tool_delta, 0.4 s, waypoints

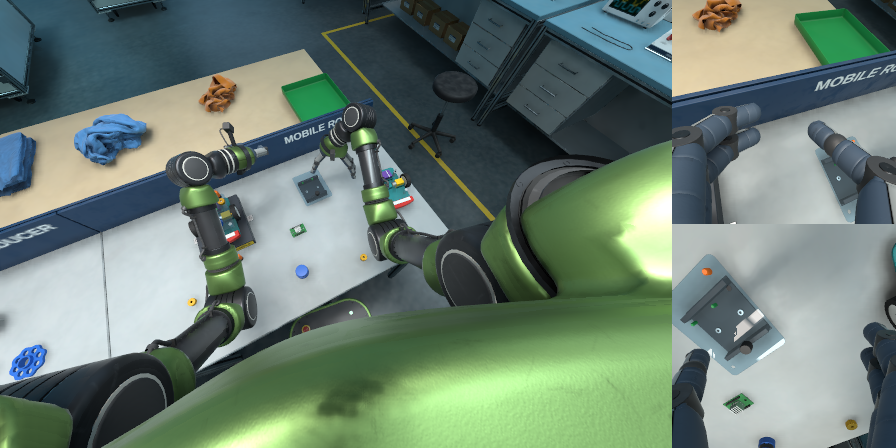R -9 654 523, -1 100 -5, 100 1 -8, 126, tips 0 -75 146, 12 74 146, -12 74 147. L -263 523 504, -6 58 81, 100 0 8, 40, tips 0 29 145, 12 -28 147, -12 -28 146. Base. Camera 1633, 0 90 43, 100 0 0

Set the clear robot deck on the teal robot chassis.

R527400540499505441500t500500500i500500500m500500500 L500500500500500500501t500500500i500500500m500500500 B500500500
